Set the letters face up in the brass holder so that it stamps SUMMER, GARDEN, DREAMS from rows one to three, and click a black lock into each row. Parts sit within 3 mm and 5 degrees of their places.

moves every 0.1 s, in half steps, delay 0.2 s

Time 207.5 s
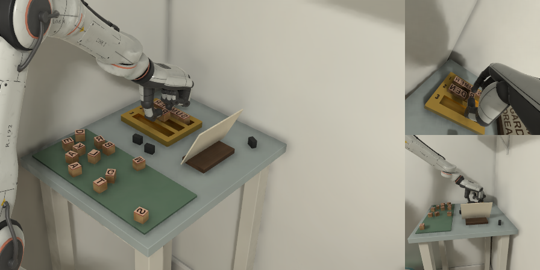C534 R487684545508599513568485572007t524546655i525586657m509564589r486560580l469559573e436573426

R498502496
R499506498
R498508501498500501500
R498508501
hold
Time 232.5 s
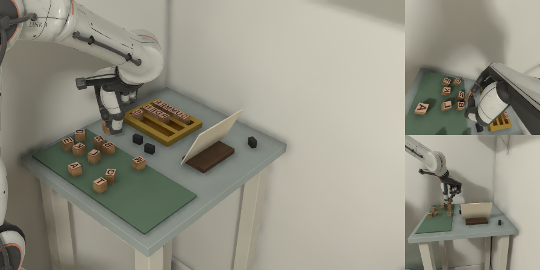C534 R457675516496600508465491593007t524546655i525585657m509564590r486560580l469559572e433565403

R553500540503552497500
R547500536503546497500
R541500532505540496500
R534500526503532497500
R530502522503528497500
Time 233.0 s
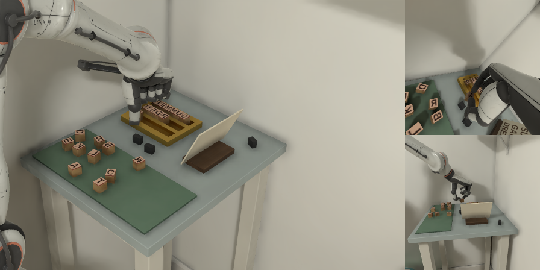C534 R473675527499600510514490599007t524546655i525585657m509564590r486560580l469559572e434565406

R527502521503526497500
R523502518501524497500
R521504517501522497500
R523504518501522497500
R525506517501522497500
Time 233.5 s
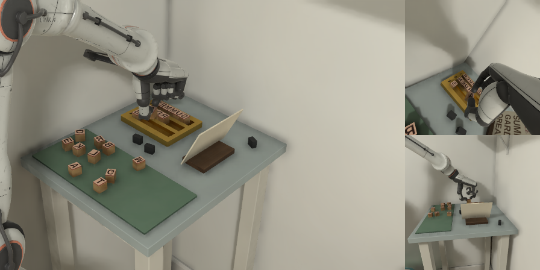C534 R481675533502599511539489591007t524546655i525585657m509564590r486560580l469559572e435567411

R526506519501524497500
R526506519501524497500
R525508517501522497500
R521510512501520497500
R515510509501514497500
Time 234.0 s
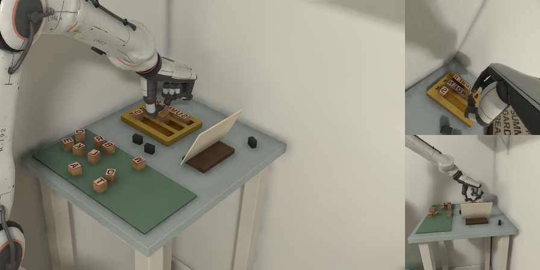C534 R488677539505599511558488581007t524546655i525585657m509564590r486560580l469559572e436569418

R506508504
R503506501500502500500
R502502499500502500500
hold
hold
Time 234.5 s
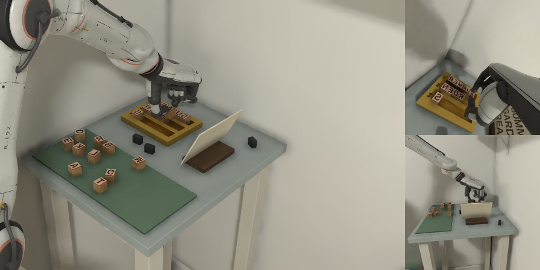C534 R491680542506599511566488574007t524546655i525585657m509564590r486560580l469559572e437571422

hold
hold
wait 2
R501504497504500498500
R500510496506500499500
R498514496
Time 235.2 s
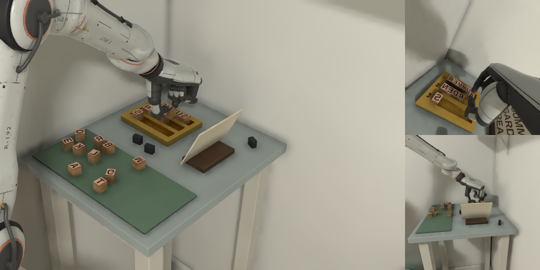C534 R492680542506599511567488573007t524546655i525585657m509564590r486560580l469559572e437571422

R498514496
R499514498
R501512497
R500508496
R498504496
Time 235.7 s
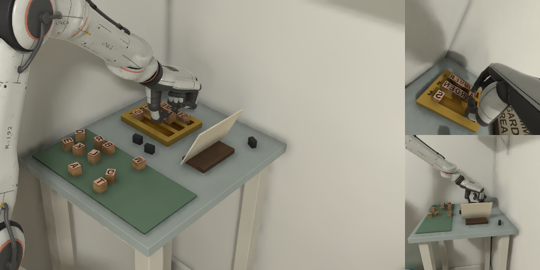C534 R491684542507599513567486573007t524546655i525585657m509564590r486560580l469559572e438572423

R498500496
R498502496
R499502498
R498504501498500501500
R498504501
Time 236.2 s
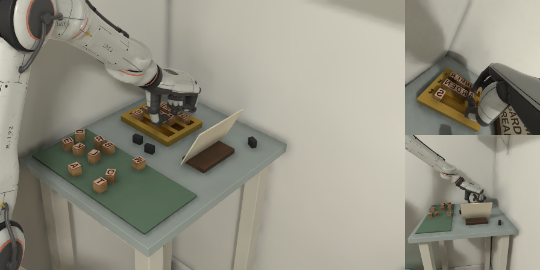C534 R491686541507599514567485573007t524546655i525585657m509564590r486560580l469559572e438572424

R498504501499500503500
hold
R499500498
hold
hold
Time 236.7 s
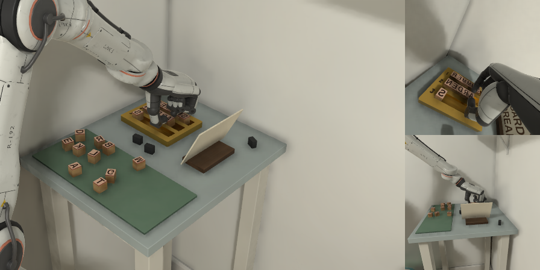C534 R491687542505599512567487573007t524546655i525585657m509564590r486560580l469559572e438573425

Rt500503499i500498499
Rt500499500i500499500
Ri500501500
Rt500498500i500502500
hold
Ri500502500m500499503r500499502l500499502
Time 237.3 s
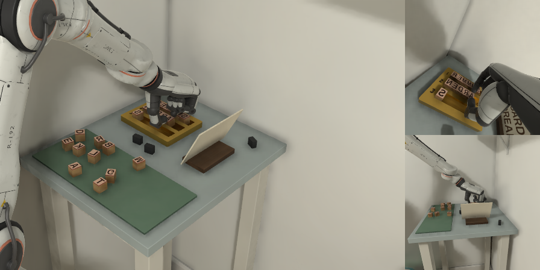C534 R491687542505599512567487573008t524546655i525586657m509564590r486560580l469559572e438573425

Rm500499508r500499505l500498505
Rm500498510r500499505
Rm500499510r500498509l501498507
Rm500500507l501500505
Rm500500503r500499506l500501504
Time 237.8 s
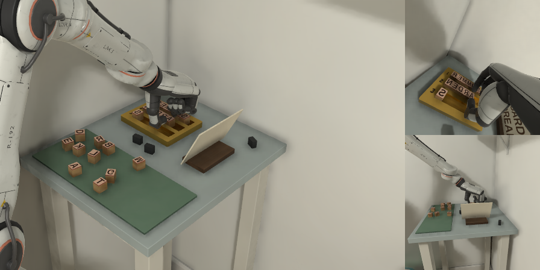C534 R491687542505599512567487573010t524544655i525588657m509562599r486559585l469557577e438573425

R502494499m500500503r500500503l500500502
R504486498r500500503l500500502
R505474498
R506462495500504500500l501499501
R506462484498516501500i499501500l501499501
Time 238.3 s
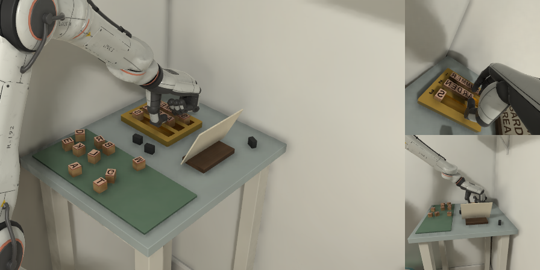C534 R491686542505599512567487573010t524544655i525589657m509561605r486557593l469557583e438572425

R505472467498530501500
R505482454497542499500t500499500l501499501
R504486446497550499500
R499488444497554499500
R497490444497554499500
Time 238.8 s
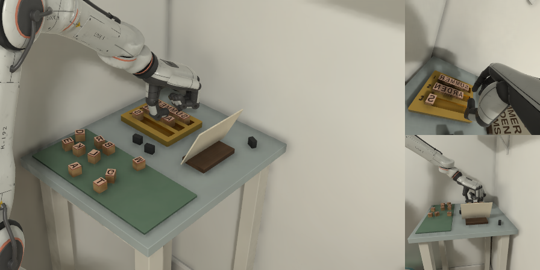C534 R493678534507599510583488554010t524544655i525590657m509561605r486557594l470556584e435570420

R494494448496554502500
R491496447496554502500
R490496448496554500500
R487496451496554500500
R485498452496556502500
